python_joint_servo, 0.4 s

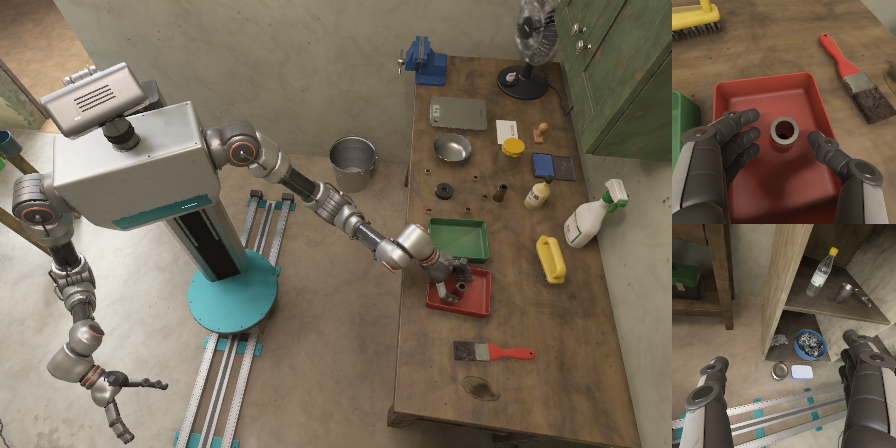R joints 0 18 -10 124 38 -63 49, 572 -200 1, 66 54 -52, 74 -58 34, 126, tips 0 -75 145, 23 74 147, 0 74 147, -23 74 147. L joints 15 34 17 93 9 -77 118, 566 736 50, 51 48 -72, 69 -72 0, 54, tips 0 37 145, 23 -36 146, 0 -35 146, -23 -36 146. Torso joints 719. Base. Camera 877 281 1172, -49 15 -86, 34 94 -3
right.servo_j([0.000, 0.322, -0.181, 2.173, 0.667, -1.097, 0.854])
right.gripper.move(0.126)
right.move_thumb(0.000, -0.075, 0.145)
right.move_index(0.023, 0.074, 0.147)
right.move_middle(0.000, 0.074, 0.147)
right.move_ring(-0.023, 0.074, 0.147)
left.servo_j([0.263, 0.602, 0.295, 1.619, 0.158, -1.346, 2.051])
left.gripper.move(0.054)
left.move_thumb(0.000, 0.037, 0.145)
left.move_index(0.023, -0.036, 0.146)
left.move_middle(0.000, -0.035, 0.146)
left.move_ring(-0.023, -0.036, 0.146)
torso.move(0.719)
base.move(0.000, 0.000, 0.000)

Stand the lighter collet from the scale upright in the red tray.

left.servo_j([0.288, 0.618, 0.301, 1.654, 0.170, -1.408, 2.041])
left.gripper.move(0.056)
left.move_thumb(0.000, 0.038, 0.145)
left.move_middle(0.000, -0.036, 0.146)
